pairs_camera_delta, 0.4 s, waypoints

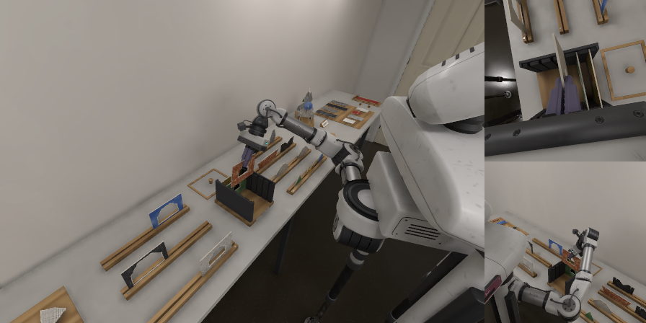R 7 7 899, -37 91 18, -76 -41 50, 2. Base. Camera 753, 3 -80 -60

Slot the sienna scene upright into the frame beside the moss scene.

position x=-5 y=+46 z=+30 rotation rx=+3.4 ry=+1.7 rz=-2.1 grip=-2 | base forward=+0 left=+0 turn_left=+0.0
